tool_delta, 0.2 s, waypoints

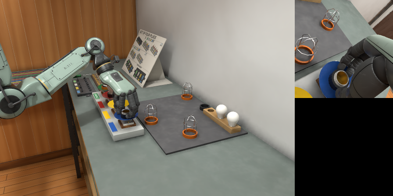R -95 426 865, 0 100 0, 76 0 -65, 33, tips 13 30 148, 32 84 150, 7 81 149, -13 52 68. Base. Camera 512, -1 39 92, 100 3 0

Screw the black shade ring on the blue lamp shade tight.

R502499498500500501487t501500500r500500500 B500500500
